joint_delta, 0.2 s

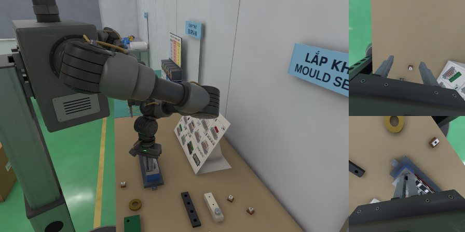R joints 67 11 -118 119 -72 -35 164, 284 -115 91, 0 0 -100, -56 83 0, 8. L joints 86 36 -124 108 -56 -14 47, 440 275 143, 0 0 -100, 93 -37 0, 68. Torso joints 914. Base. Camera -53 -774 728, 52 72 -46, 81 -59 0

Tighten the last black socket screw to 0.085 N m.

R500499500500500500500515 B500500500
